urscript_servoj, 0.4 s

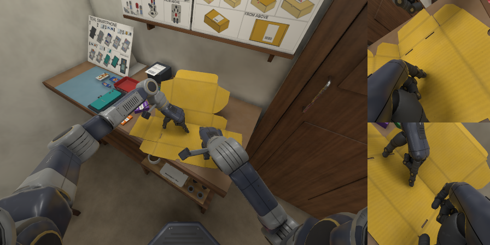R joints 39 18 -75 126 -7 -92 33, 419 -73 75, 14 1 -99, 99 10 14, 29, tips 16 16 107, 16 77 107, 6 44 74, -10 40 66, -21 39 60. L joints 17 65 -70 51 94 -79 -77, 551 40 13, 1 1 -100, 22 98 1, 69, tips 15 9 123, 15 -105 124, 6 -43 74, -10 -40 66, -21 -39 59. Torso joints 549. Base. Head 0 50. Camera 112 5 586, 64 0 -77, 0 -100 0
servoj([0.6840, 0.3184, -1.3085, 2.1947, -0.1189, -1.6049, 0.5776]) # right
rq_move(178) # right
set_thumb([0.016, 0.016, 0.107]) # right
set_index([0.016, 0.077, 0.107]) # right
set_middle([0.006, 0.044, 0.074]) # right
set_ring([-0.010, 0.040, 0.066]) # right
set_little([-0.021, 0.039, 0.060]) # right
servoj([0.2923, 1.1431, -1.2175, 0.8833, 1.6338, -1.3734, -1.3390]) # left
rq_move(73) # left
set_thumb([0.015, 0.009, 0.123]) # left
set_index([0.015, -0.105, 0.124]) # left
set_middle([0.006, -0.043, 0.074]) # left
set_ring([-0.010, -0.040, 0.066]) # left
set_little([-0.021, -0.039, 0.059]) # left
set_torso([0.549])
set_base([0.000, 0.000, 0.0000])
set_head([-0.0012, 0.8712])

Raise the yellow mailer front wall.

servoj([0.6822, 0.3241, -1.3019, 2.1895, -0.1117, -1.6042, 0.5781]) # right
rq_move(179) # right
set_ring([-0.010, 0.040, 0.067]) # right
set_little([-0.021, 0.039, 0.059]) # right
servoj([0.2836, 1.1235, -1.2194, 0.8563, 1.6388, -1.3693, -1.3730]) # left
rq_move(111) # left
set_thumb([0.013, 0.005, 0.124]) # left
set_index([0.017, -0.110, 0.121]) # left
set_middle([0.006, -0.044, 0.075]) # left
set_ring([-0.010, -0.041, 0.066]) # left
set_torso([0.548])
